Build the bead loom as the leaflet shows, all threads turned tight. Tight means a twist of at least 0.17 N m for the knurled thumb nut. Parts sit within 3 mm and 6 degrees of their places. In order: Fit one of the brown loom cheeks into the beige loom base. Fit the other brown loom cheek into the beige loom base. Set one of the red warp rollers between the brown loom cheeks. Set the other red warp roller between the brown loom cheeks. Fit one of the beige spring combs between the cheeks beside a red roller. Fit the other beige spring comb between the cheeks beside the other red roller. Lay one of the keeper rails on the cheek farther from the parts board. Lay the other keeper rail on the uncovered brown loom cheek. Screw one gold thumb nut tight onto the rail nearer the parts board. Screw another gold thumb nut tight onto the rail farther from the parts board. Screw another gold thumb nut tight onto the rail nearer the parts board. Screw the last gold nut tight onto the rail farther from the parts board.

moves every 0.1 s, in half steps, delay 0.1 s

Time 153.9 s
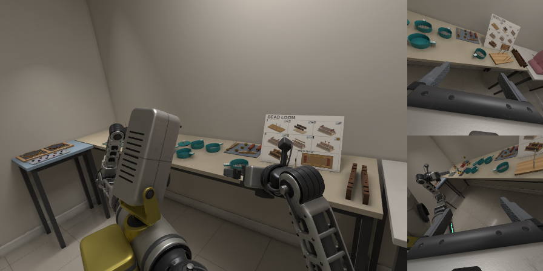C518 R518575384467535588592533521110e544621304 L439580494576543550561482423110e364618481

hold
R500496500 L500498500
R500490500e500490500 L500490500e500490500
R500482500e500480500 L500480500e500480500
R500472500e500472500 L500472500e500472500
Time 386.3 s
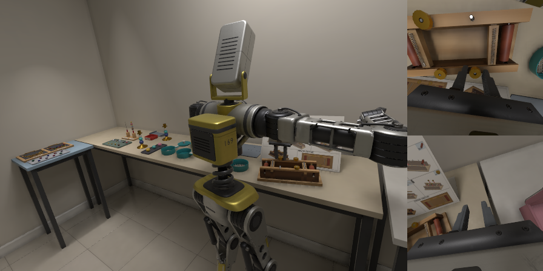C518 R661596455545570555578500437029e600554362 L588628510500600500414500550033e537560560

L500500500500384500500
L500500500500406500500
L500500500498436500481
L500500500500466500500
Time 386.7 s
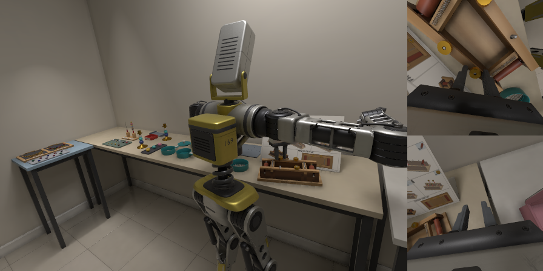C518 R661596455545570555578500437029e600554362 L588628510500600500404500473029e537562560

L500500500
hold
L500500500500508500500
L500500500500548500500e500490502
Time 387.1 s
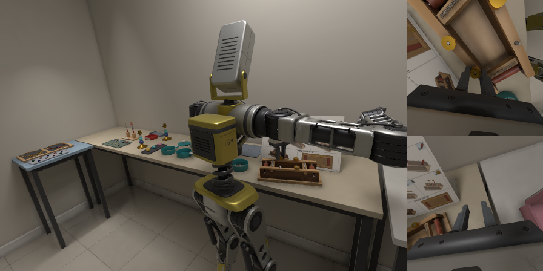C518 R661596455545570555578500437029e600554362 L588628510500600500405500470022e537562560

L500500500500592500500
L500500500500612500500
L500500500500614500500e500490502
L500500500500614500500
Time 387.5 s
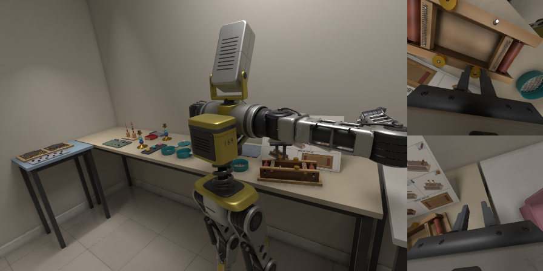C518 R661596455545570555578500437029e600554362 L588628510500600500410500543022e537560560

L500500500500614500500
L500500500500616500500e502492498
L500500500500616500500
L500500500500614500500
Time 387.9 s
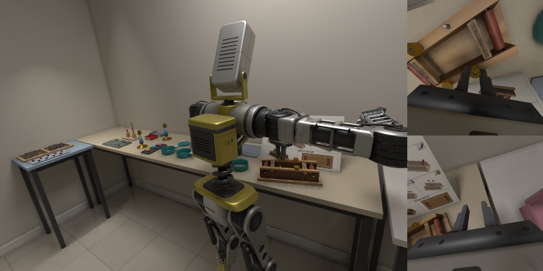C518 R661596455545570555578500437029e600554362 L588628510500600500464500593022e537559560

L500500500500614498500e502492498
L500500500500616498500
L500500500500616500500
L500500500500614500500
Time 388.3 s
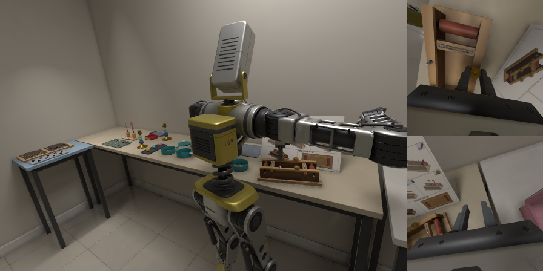C518 R661596455545570555578500437029e600554362 L588628510500600499547500588022e537558560

L500500500500614500500e502492498
L500500500500616498500
L500500500500616498500
L500500500500614498500
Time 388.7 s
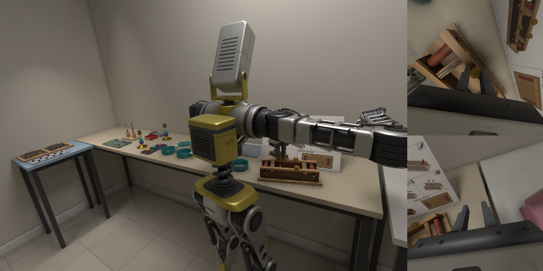C518 R661596455545570555578500437029e600554362 L588628510500600499598500522022e538557560

L500500500500614498500e500492500
L500500500500616498500
L500500500500616498500
L500500500500616498500
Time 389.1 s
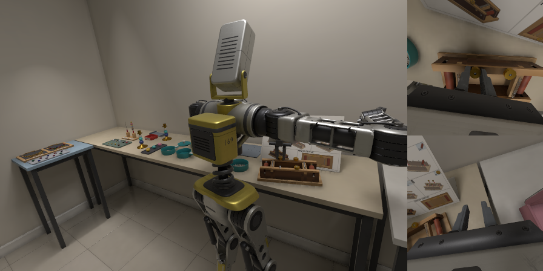C518 R661596455545570555578500437029e600554362 L588628510500600499574500432022e538556560

L500500500500616498500e502494498
L500500500500614500500
L500500500500614500500
L500500500500616498500e500494500
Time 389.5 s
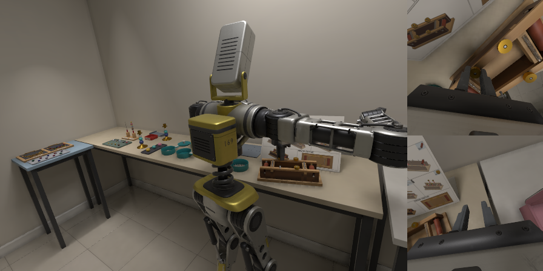C518 R661596455545570555578500437029e600554362 L587628510499600500508500400022e538556559

L500500500500608498500
L500500500500568500500
hold
hold
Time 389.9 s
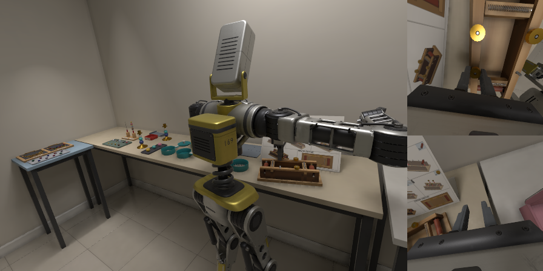C518 R661596455545570555578500437029e600554362 L588628510500600500448500415022e538555559

hold
L500500500500450500511
L500500500500400500500e500502500
L500500500500382500500
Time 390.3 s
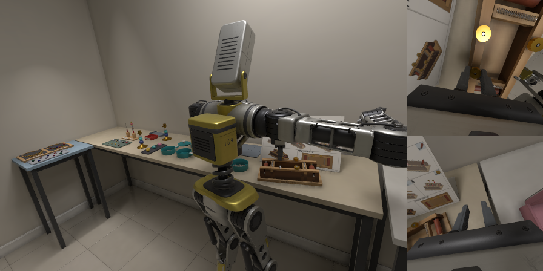C518 R661596455545570555578500437029e600554362 L587628510500600500482500402033e538555559

L500500500500380500500e500502500
L500500500500380500500
L500500500500380500500e500502500
L500500500498380500500
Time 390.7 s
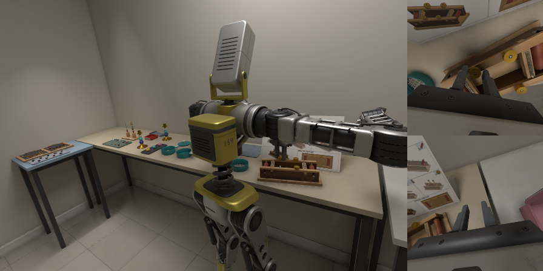C518 R661596455545570555578500437029e600554362 L588628510500600500565500424033e538556560

L500500500498380500500e500500500
L500500500500380502500
L500500500500380502500
L500500500500380500500e500502500
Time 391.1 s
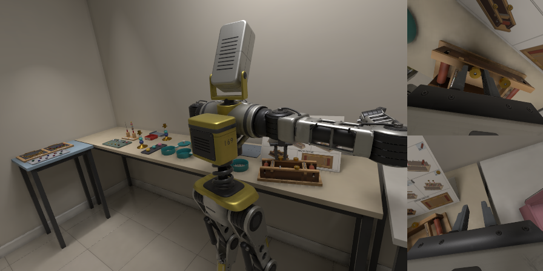C518 R661596455545570555578500437029e600554362 L588628510500600499600500503033e538557560

L500500500500380500500
L500500500500380500500
L500500500500380500500e500504500
L500500500498380500500
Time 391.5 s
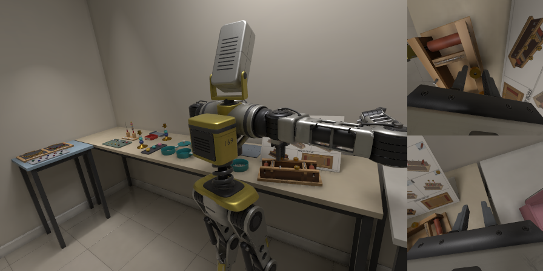C518 R661596455545570555578500437029e600554362 L588628510501600500560500580033e538558560

L500498500498380500500
L500500502500380502500e500500500
L500500500500380502500
L500500500500380500500
